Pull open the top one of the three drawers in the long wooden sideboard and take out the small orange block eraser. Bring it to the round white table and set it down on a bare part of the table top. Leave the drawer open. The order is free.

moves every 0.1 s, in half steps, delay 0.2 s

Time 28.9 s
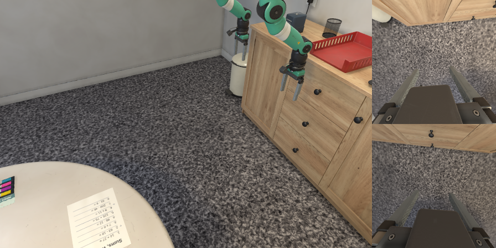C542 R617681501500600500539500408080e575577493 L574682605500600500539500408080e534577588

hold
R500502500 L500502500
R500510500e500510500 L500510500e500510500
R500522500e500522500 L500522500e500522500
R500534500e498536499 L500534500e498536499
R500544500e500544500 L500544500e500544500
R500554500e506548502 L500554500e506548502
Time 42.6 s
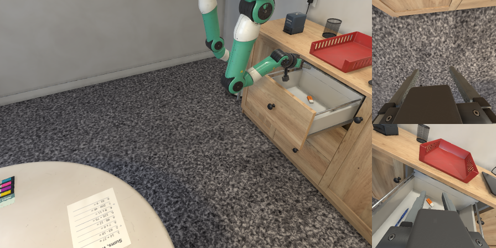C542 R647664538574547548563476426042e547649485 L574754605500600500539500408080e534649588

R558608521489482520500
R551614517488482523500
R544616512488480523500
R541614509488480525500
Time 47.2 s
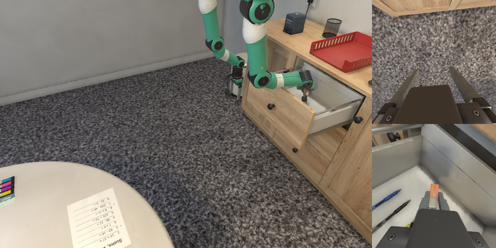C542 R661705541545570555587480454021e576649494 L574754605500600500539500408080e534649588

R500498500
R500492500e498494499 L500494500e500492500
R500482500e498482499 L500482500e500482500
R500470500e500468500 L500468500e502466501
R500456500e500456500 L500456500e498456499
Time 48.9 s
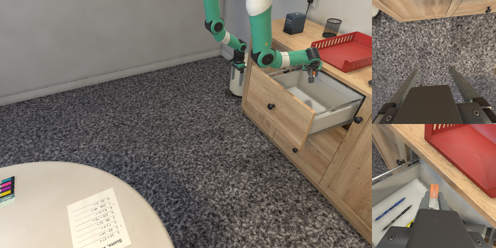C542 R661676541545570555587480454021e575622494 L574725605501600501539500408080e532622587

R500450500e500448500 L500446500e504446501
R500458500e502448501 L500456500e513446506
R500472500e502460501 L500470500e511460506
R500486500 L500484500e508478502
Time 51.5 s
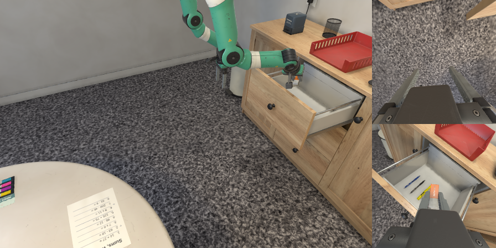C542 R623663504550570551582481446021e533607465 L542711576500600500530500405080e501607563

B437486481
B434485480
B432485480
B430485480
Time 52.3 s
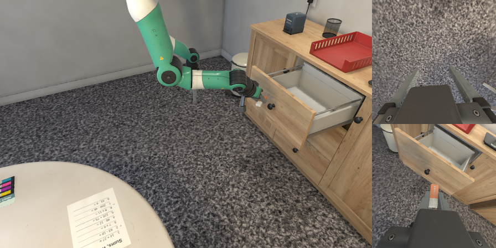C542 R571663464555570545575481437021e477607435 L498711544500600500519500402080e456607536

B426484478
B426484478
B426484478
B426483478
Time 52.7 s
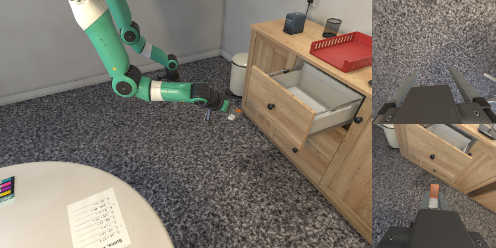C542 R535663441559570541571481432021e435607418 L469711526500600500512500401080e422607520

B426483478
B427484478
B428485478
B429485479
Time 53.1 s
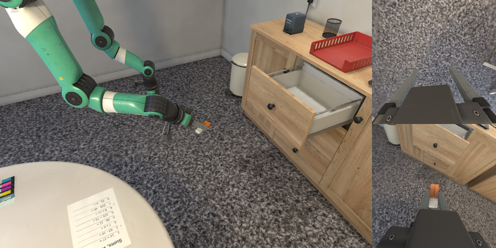C542 R506663425561570537566481428021e409607409 L445711514500600500506500400080e402607511

B431485480
B433485480
B435485480
B437486481
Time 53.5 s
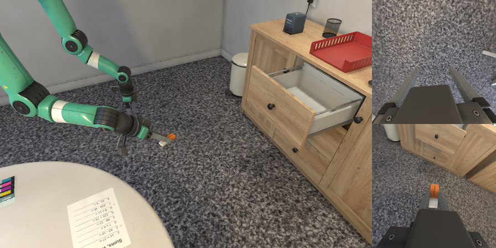C542 R473663409563570533562481424021e376607400 L418711503500600500500500400080e375607503

B440487482
B442487483
B445487484
B448488484
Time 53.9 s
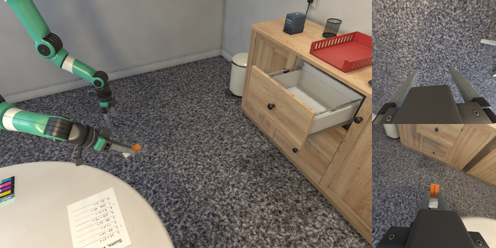C542 R443663397565570530557481420021e345607393 L393711494500600500494500400080e350607496

B452489485
B455490486
B458491488
B462491489
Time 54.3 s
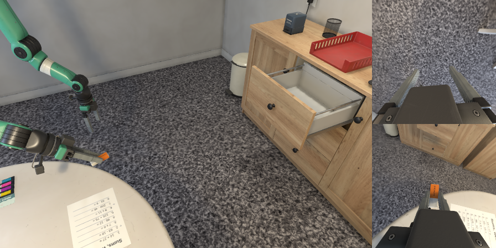C542 R415663388566570526553481417021e314607389 L370711486500600500489500401080e325607491

B466492490
B470493491
B474494492
B478495493
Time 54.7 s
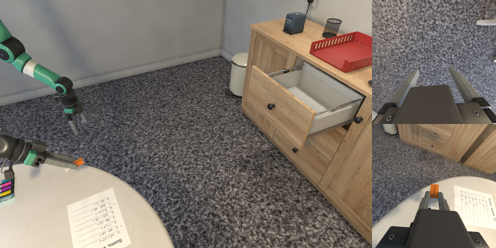C542 R398663383567570524550480416021e301607387 L357711483500600500486500401080e314607489

B482496495
B486497496
B491498497
B496499499
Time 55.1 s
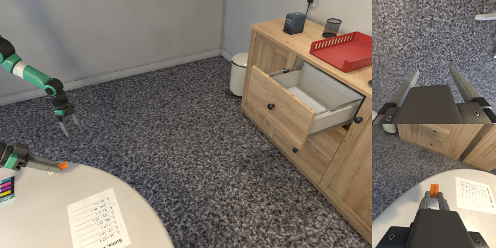C542 R386663380568570523549481415021e288607386 L347711481500600500484500401080e303607488

hold
hold
hold
hold
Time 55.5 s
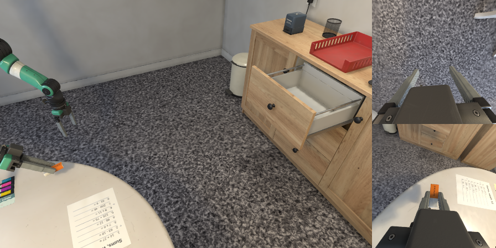C542 R384663380568570522548481415021e287607386 L346711481500600500483500401080e303607488

R498520499501502509500
R497540497503506516500
R497554497503506522500
R495554496503508522500
R494550498503506516500
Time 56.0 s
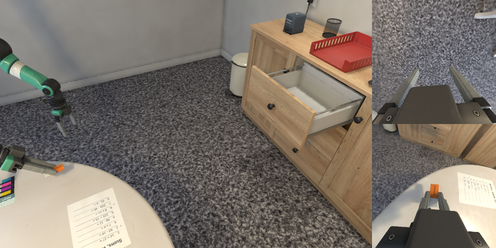C542 R384666380565573522548483414021e289606385 L345711481500600500483500401080e303607488

R494542498503504509500
R498530499
R500520500499500502500
hold
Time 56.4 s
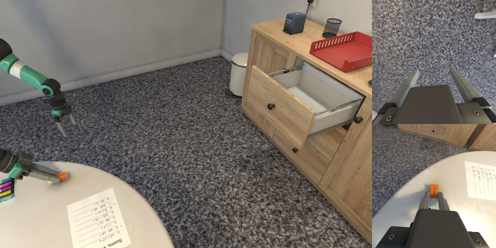C542 R383675379558579522546490412021e294605384 L345711481500600500483500401080e302607488

hold
hold
R498504499500500500540
R498502499500500500540
R498500499500500500540
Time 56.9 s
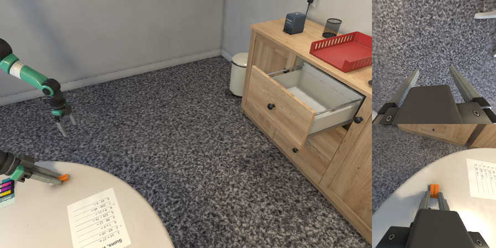C542 R384677379557579522546491412021e295604383 L345711480500600500483500401080e303607488

R497496501500500500540
R494482504501500498540
R495464503499502496529
R490444499499504485500
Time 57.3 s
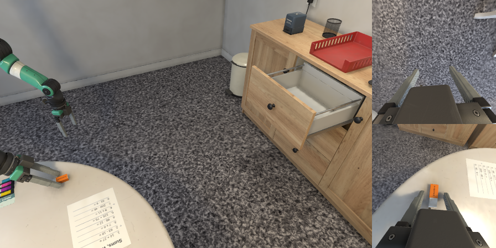C542 R383677379557579522546491412058e295604383 L346711480500600500483500401080e303607488

R483430501502506475500
R474420502502508467500
R472414503502508467500
R475424506501506471500
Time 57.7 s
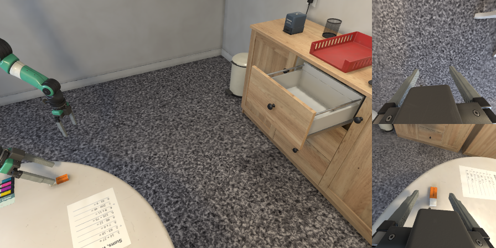C542 R381667379566573520542487410080e287607386 L345711481500600500483500401080e303607488

R480440504500504479500
R489464503500502487500
hold
hold
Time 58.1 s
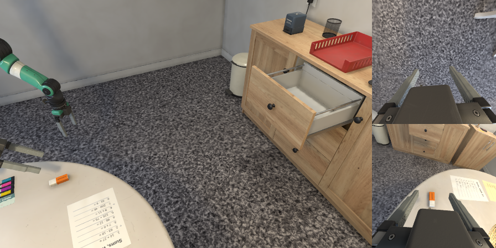C542 R376654380577561518536480409080e274608391 L345711481500600500483500401080e303607488

R502498501
hold
hold
R500500500
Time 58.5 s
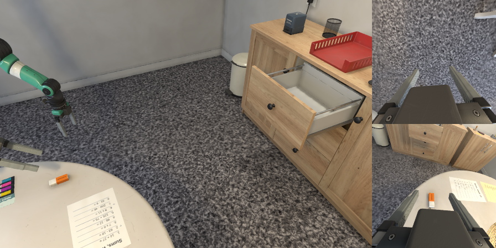C542 R376653380578560518536480409080e272608392 L345711481500600500483500401080e303607488

hold
hold
hold
hold
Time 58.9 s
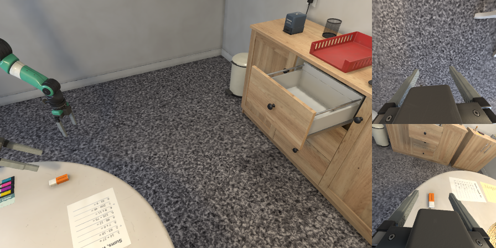C542 R376652380578560518536480409080e272608392 L345711481500600500483500401080e303607488

done
